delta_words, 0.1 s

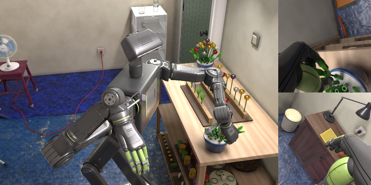R -23 716 716, -1 100 0, 57 0 -82, 96, tips 15 -12 123, 21 106 124, 4 106 125, -13 107 122, -28 104 102. L 417 1001 1134, -3 76 65, -67 -50 55, 8, tips 16 -29 124, 16 -61 125, 7 -44 67, -10 -42 60, -21 -40 54. Base. Camera 1149, -1 53 85, 100 2 0

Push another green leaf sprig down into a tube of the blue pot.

R right 0t500500500 L down 2 away 2 tipaway 0 close 8t500493498i501507498m500499498r499499498l500499498
